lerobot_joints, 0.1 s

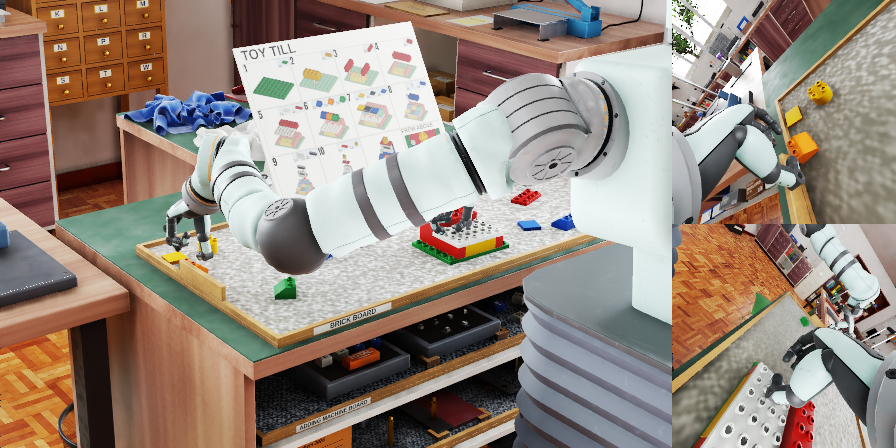R joints 45 24 -40 97 94 -85 -10, 427 23 51, 0 11 -99, -2 99 11, 12, tips 15 22 91, 15 56 92, 6 37 63. L joints 41 53 -28 79 60 -73 57, 604 390 39, 0 0 -100, -98 -22 0, 24, tips 13 -14 91, 13 -65 92, 5 -36 62. Torso joints 256. Camera -785 1135 723, 75 -55 -37, -59 -81 1
{"right_j1.pos": 45.4, "right_j2.pos": 23.9, "right_j3.pos": -40.0, "right_j4.pos": 97.4, "right_j5.pos": 94.1, "right_j6.pos": -85.1, "right_j7.pos": -10.3, "right_grip.pos": 15, "right_thumb_x.pos": 14.6, "right_thumb_y.pos": 21.9, "right_thumb_z.pos": 90.9, "right_index_x.pos": 14.5, "right_index_y.pos": 56.4, "right_index_z.pos": 91.7, "right_middle_x.pos": 5.6, "right_middle_y.pos": 36.6, "right_middle_z.pos": 62.8, "left_j1.pos": 40.6, "left_j2.pos": 52.9, "left_j3.pos": -27.8, "left_j4.pos": 79.1, "left_j5.pos": 59.9, "left_j6.pos": -73.1, "left_j7.pos": 56.5, "left_grip.pos": 29, "left_thumb_x.pos": 13.0, "left_thumb_y.pos": -14.3, "left_thumb_z.pos": 90.6, "left_index_x.pos": 13.3, "left_index_y.pos": -64.6, "left_index_z.pos": 91.9, "left_middle_x.pos": 5.3, "left_middle_y.pos": -36.2, "left_middle_z.pos": 62.2, "t1.pos": 256.1}

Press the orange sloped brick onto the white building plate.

{"right_j1.pos": 45.8, "right_j2.pos": 24.4, "right_j3.pos": -39.9, "right_j4.pos": 97.7, "right_j5.pos": 95.2, "right_j6.pos": -85.7, "right_j7.pos": -10.4, "right_grip.pos": 16, "right_thumb_x.pos": 14.5, "right_thumb_y.pos": 21.3, "right_thumb_z.pos": 90.7, "right_index_x.pos": 14.5, "right_index_y.pos": 57.3, "right_index_z.pos": 91.7, "right_middle_x.pos": 5.6, "right_middle_y.pos": 36.6, "right_middle_z.pos": 62.9, "left_j1.pos": 39.8, "left_j2.pos": 52.6, "left_j3.pos": -27.8, "left_j4.pos": 78.3, "left_j5.pos": 59.3, "left_j6.pos": -70.6, "left_j7.pos": 55.0, "left_grip.pos": 20, "left_thumb_x.pos": 14.0, "left_thumb_y.pos": -19.0, "left_thumb_z.pos": 90.6, "left_index_x.pos": 14.3, "left_index_y.pos": -60.2, "left_index_z.pos": 91.8, "left_middle_x.pos": 5.3, "left_middle_y.pos": -36.3, "left_middle_z.pos": 61.8, "t1.pos": 256.1}
